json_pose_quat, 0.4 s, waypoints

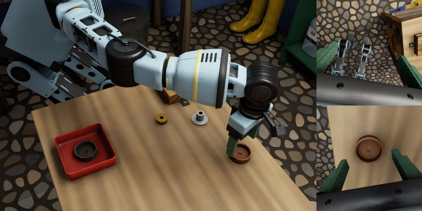R 583 -587 51, -1 0 -100, -70 -71 1, 80. L 426 -76 262, 0 0 -100, 0 -100 0, 110. Camera 379 -1176 782, -2 70 -72, 100 4 2
{"right": {"position": [0.583, -0.587, 0.051], "rotation": [0.003, 0.925, -0.380, -0.006], "gripper": 0.080}, "left": {"position": [0.426, -0.076, 0.262], "rotation": [0.000, 1.000, 0.000, 0.000], "gripper": 0.110}}

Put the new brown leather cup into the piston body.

{"right": {"position": [0.585, -0.591, 0.015], "rotation": [0.006, 0.925, -0.380, -0.003]}, "left": {"position": [0.425, -0.076, 0.262]}}
